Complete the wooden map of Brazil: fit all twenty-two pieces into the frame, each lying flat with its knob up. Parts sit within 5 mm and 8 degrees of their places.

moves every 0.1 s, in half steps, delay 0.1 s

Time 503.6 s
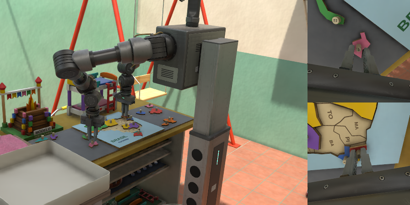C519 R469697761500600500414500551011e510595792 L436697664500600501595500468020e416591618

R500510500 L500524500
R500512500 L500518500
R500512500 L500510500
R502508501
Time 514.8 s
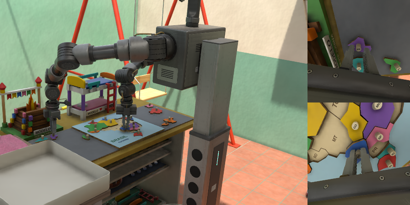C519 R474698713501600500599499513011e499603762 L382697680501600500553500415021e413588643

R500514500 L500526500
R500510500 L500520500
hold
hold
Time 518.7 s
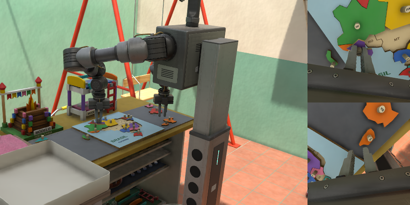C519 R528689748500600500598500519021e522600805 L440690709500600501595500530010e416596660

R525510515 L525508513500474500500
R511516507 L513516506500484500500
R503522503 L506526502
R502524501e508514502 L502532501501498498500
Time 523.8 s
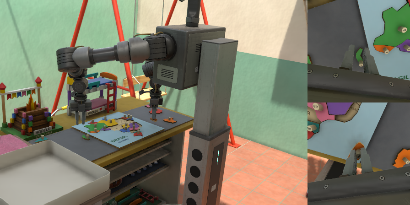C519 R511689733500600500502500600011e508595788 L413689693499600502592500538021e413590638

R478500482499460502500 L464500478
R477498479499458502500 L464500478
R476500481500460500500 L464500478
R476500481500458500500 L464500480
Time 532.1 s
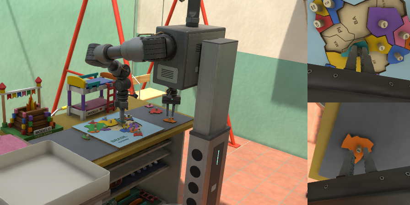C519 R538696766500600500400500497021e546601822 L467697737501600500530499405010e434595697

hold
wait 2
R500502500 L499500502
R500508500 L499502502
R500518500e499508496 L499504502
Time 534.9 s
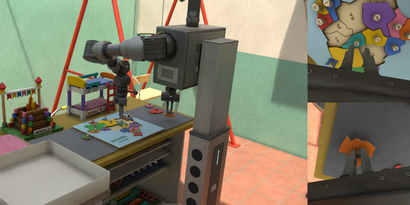C519 R534690765500600500401500511011e540595821 L464690734501600500518500402021e430589693

R441494480500538500500 L462494442500534500500
R441494480500538500500 L460496442500534500500e469478454
R441496480500538500500 L461496444500534500500
R441496480500538500500 L461496444498534501500
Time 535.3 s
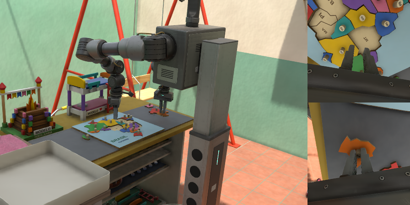C519 R523689762500600500407500538011e531594815 L456689723501600500494500400021e423585683

R443496481500540500500e460490471 L461496444498534501500
R443496481499538502500 L462498442500534500500
R443498481499538502500 L462498442500534500500
R441498480500538500500 L462498442500534500500
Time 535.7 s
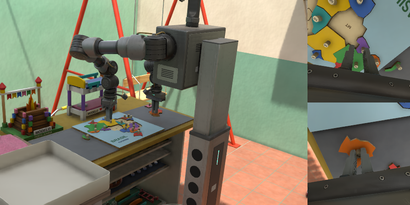C519 R511689758500600500421500561011e524592810 L449689711500600500470500405021e417582672

R441500480500540500500 L462500442500534500500e479500432
R443500481502540501500 L461500444500534500500e479506424
R443502481502538501500 L461502444500534500500e482502427
R443502481500538500500 L461502444500534500500
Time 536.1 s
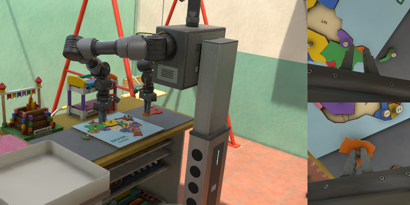C519 R499689754500600500441500581011e518593803 L441689700500600500448500415021e413582658

R443502481499538502500 L462504442500534500500e490504429
R443502483499538502500 L463502445500534500500e492506423
R441504482500538500500 L462504442500534500500
R443504481500538500500 L463504445500534500500
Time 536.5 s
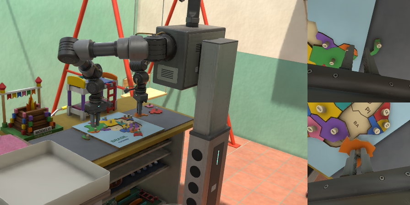C519 R488689750500600500465500594011e513594797 L433689689500600500429500429021e412582643

R455506484500536500500 L471506455500532500500e500504446
R470506490499530502500 L479506470499528502500e502514455
R483512495501520502500 L488512482499518502500
R492518498501510502500 L496518493500510500500
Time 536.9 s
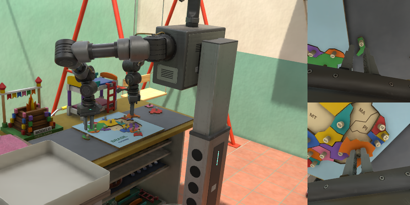C519 R479691747500600500487500599011e510596792 L428691680500600500416500446021e412584634

R498528499500504500500 L498522499
R500532500 L500522500
R500526500 L499516502
R500514500 L500510500
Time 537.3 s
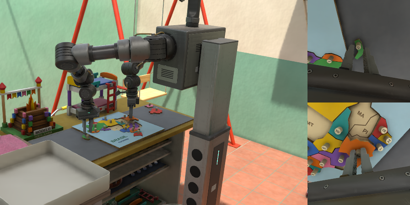C519 R478696747500600500490500600011e510600790 L427695680500600500414500448021e412587635

R502504501
hold
hold
hold
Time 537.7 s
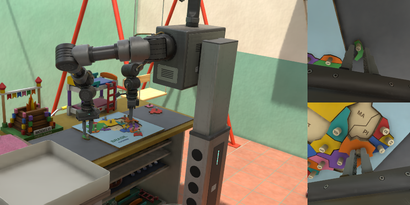C519 R479697747500600500490500600011e511601790 L427696680500600500414500448021e412587635

R500502500500502500500 L500504500
R500504500 L502508501
R500510500 L502518501
R500514500 L500524500
R500514500 L500524500
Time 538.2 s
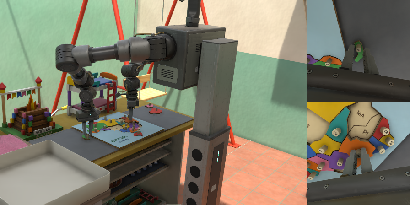C519 R479699747500600500491500600011e511602790 L427698680500600500415500448021e413589635

R500508500 L500518500
R500504500 L500510500
L502504501
hold
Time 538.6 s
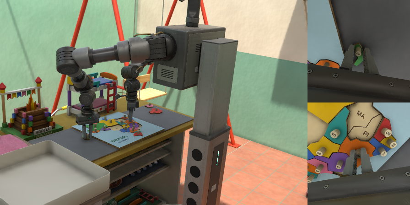C519 R478700747500600500491500600011e511603789 L427701680500600500415500448021e413591636

hold
hold
R500500500500500500510 L500500500500500500479
hold
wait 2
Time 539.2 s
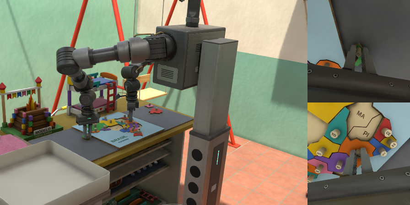C519 R478700747500600500491500600019e511603789 L427702680500600500415500448011e413591636

hold
hold
R500492500 L500492500
R500482500 L500478500
R502468501 L500462500500498500500
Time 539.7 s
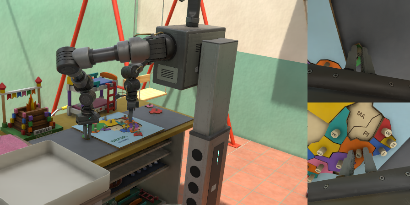C519 R478699747500600500491500600021e511602790 L427700680500600500414500448010e413590635

R501458502 L502450501500496500500
R502458507 L507452504500488500500
R506470516 L513466512500476500500
R510482525501502498500 L521482520498466499500
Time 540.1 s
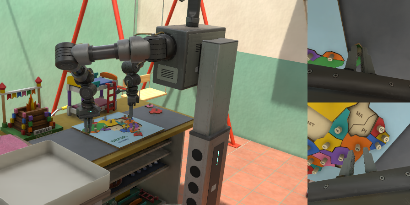C519 R479691748500600500491500600021e511597793 L428691681500600500419500441010e412585634

R512490539 L530492529498462499500
R515494545 L534496534500460500500e501504544
R516496548 L538496535500460500500
R518498548 L541496534500460500500
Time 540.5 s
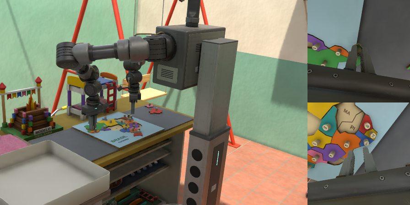C519 R482690756500600500492500600021e515595799 L435690687500600500439500421010e412586642

R516498548500502500500 L539496533500460500500
R516498548 L539498533500460500500
R516498548 L538498535500460500500
R516498548 L538498535500458500500
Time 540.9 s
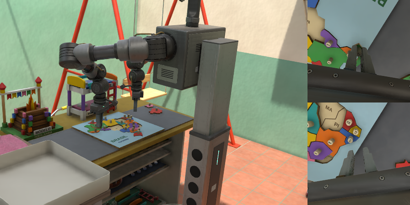C519 R485689766500600500493500600021e521594806 L443689694500600500463500407010e413589651

R516498548 L538496535500458500500
R516496548500502500500e529486531 L539496533500460500500
R517496546e528486528 L537498533500460500500
R517498546e532488529 L537500533500460500500
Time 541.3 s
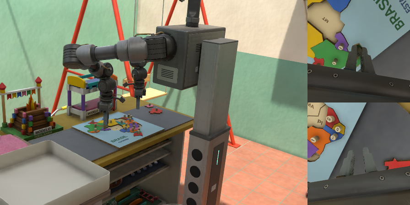C519 R488689776500600500494500600021e527591812 L450689701500600500491500400010e415591660

R516500548e532492527 L538500535500460500500
R516500548 L538498535500460500500
R516498548500502500500 L537498533500460500500
R516498548 L539498533500458500500
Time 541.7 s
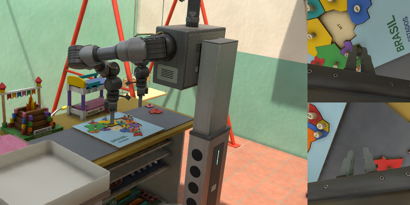C519 R491689785500600500494500600021e533590818 L458689708500600500519500402010e419593669

R514498547 L539500533500458500500
R516500548 L538500535500460500500e522506549
R516500548 L536500535500460500500e521490553
R516502548500502500500 L536500535500460500500e522484556
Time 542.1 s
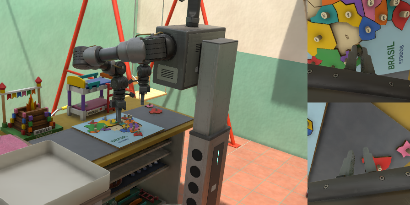C519 R495688795500600500495500600021e539589822 L466689715501600500546500411010e423594679

R516502548 L537500533500460500500e524496548
R516502548 L539500533500460500500e526508542
R517500546 L539500533500458500500e527514538
R516500548 L539502533500458500500e528504543
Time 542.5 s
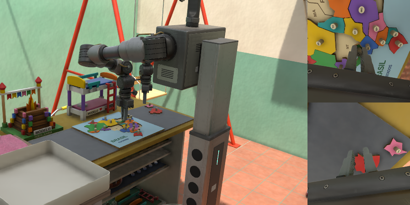C519 R498689805500600500495500600021e545588825 L473689722500600500569500428010e428595689

R516502548 L539502533500460500500e529490547
R516502548500502500500 L536502535502460501500e531490546
R517502546 L538502535500460500500
R516502548 L537502533500460500500
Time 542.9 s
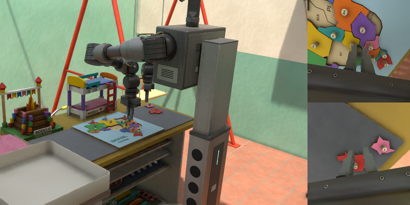C519 R501689815500600500496500600021e550587828 L481689728500600500587500451010e435594698

R514502547 L539502533500460500500e534508536
R516502548 L539502533502460501500e537494541
R517502546500502500500 L536502535500460500500e539492541
R514502541 L532502529500462500500e530500529
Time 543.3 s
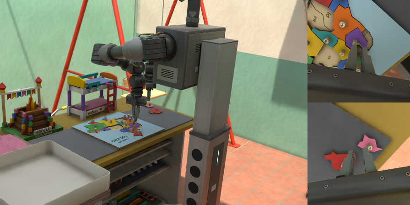C519 R504690824501600500497500600021e554586829 L488690735500600500597500477010e442594706

R510502532 L525504521501464498500e521510516
R505506520 L517508513502472499500
R502514509 L507516506500484500500
R501522502 L501524502500494500500
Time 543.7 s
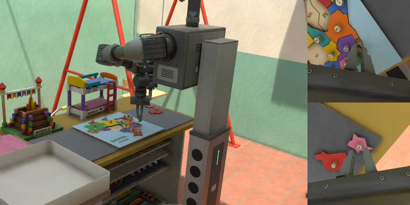C519 R506691829501600500497500600021e555587830 L492691739500600501600500497010e446597708

R500524500 L499532502
R500520500 L500530500
R501512498 L500520500
R500506500
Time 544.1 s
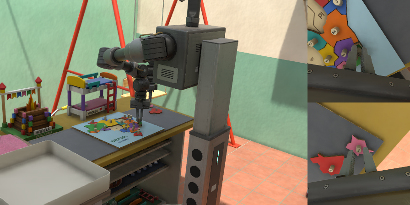C519 R506695829501600500497500600021e554589829 L492697739501600501600499497010e447601708

hold
hold
hold
R501504498 L498500499500498500500
R501508498
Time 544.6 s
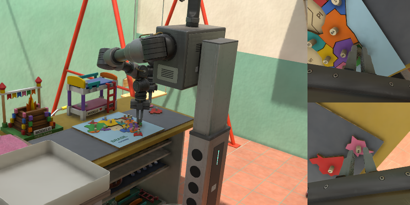C519 R506696829501600500497500600021e554590829 L492697739501600501600499498010e447601708

R501518498 L501504498
R500524500 L501506498
R502524501 L500510500
R500518500 L500512500
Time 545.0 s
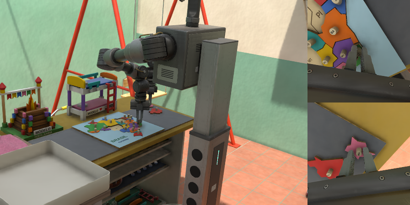C519 R506700829501600500497500600021e553593828 L492698739501600501600499498010e447602707

R501510498 L500512500
L500510500
hold
hold
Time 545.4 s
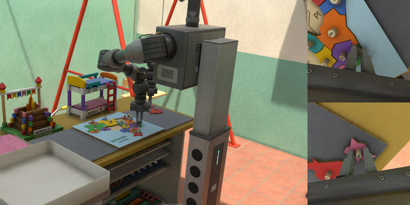C519 R506701829501600500497500600021e553594828 L492700739501600501600499498010e448603707

hold
R500500500500500500479 L500500500500498500511
hold
hold
hold
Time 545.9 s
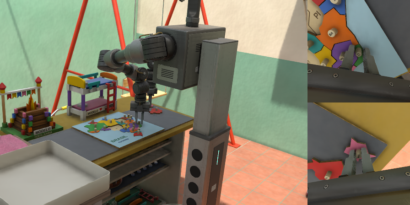C519 R506701829501600500497500600011e553594828 L492700739501600500600499499021e448603707

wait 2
R500492500 L500492500
R500478500 L500482500
R498462499500502500500 L499468498
R499452496500504500500 L497458495
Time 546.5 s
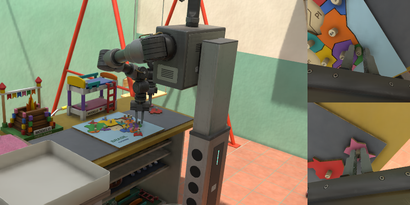C519 R506699829500600500497500600011e554591828 L492698739501600500600500499021e447601707

R496452491500512500500 L489456489500502500500
R489466478500524500500 L473468476
R479480463500534500500 L455482461500502500500e455478465
R468490448500540500500 L433492441500502500500e440480445
